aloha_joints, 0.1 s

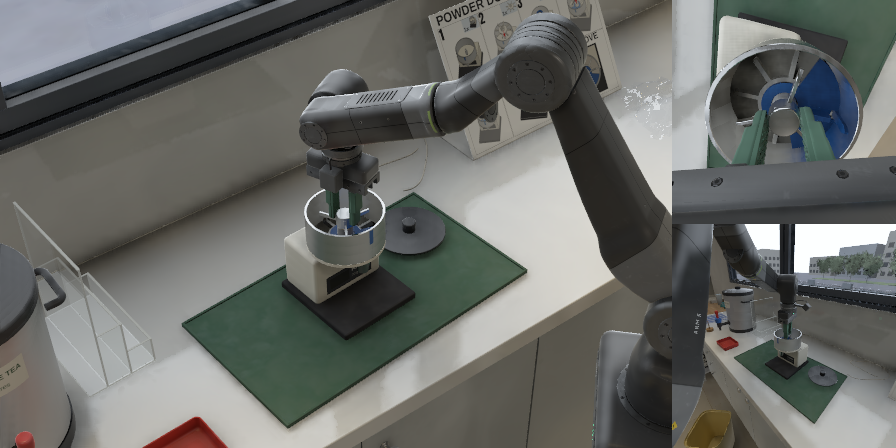R joints 12 42 69 0 69 -81, 605 -179 187, 0 0 -100, -94 35 0, 29. Torso joints 511. Camera 276 1210 1367, 18 -74 -64, -98 -21 -4
[0.203, 0.727, 1.204, 0.000, 1.208, -1.419, 0.27, 0.511]

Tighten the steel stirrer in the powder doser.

[0.203, 0.726, 1.208, 0.001, 1.206, -0.975, 0.00, 0.511]
